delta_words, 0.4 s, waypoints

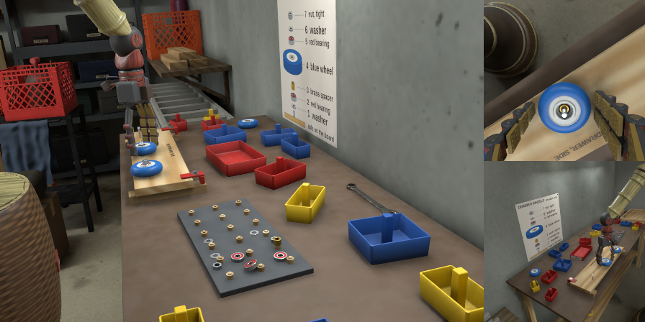R -299 323 1180, 0 100 0, 28 0 96, 85. Base. Camera 387, -2 31 95, 100 7 0

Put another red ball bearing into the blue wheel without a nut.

R right 17 up 56 near 28 ccw 1 close 40
